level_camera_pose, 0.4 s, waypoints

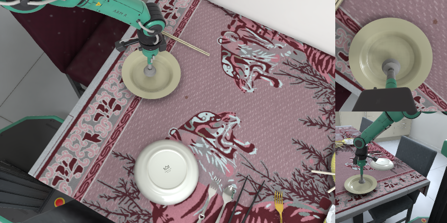R -1 872 488, 1 100 1, 35 0 -94, 40. Camera 1665, 7 93 36, 100 -7 0
R500718372501600501535500406040

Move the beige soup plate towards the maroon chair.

R490701368500600500535500406040
